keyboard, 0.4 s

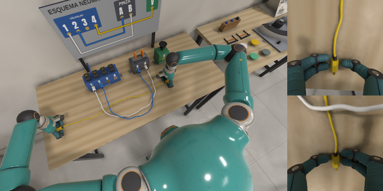R 146 765 448, 0 100 0, -44 0 90, 26, tips 0 -22 130, 12 21 131, -12 21 131. L -476 765 142, 1 100 1, 44 1 -90, 26, tips 0 22 129, 12 -21 130, -12 -21 131. Base. Camera 768, 0 91 42, 100 0 0

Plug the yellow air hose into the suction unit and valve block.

R> d1 f3 x1 L> f3
